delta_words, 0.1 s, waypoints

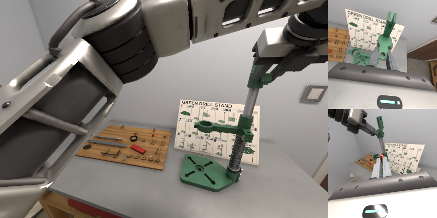R 397 78 144, -51 3 86, 86 0 51, 5. L 267 21 305, 23 65 73, 96 -1 -29, 22. Base. Head 22 20. Camera 448, 0 34 94, 100 0 0

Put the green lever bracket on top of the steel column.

R right 0 tipnear 1 close 4 L down 24 tipaway 0 close 22 B500500500 E499500
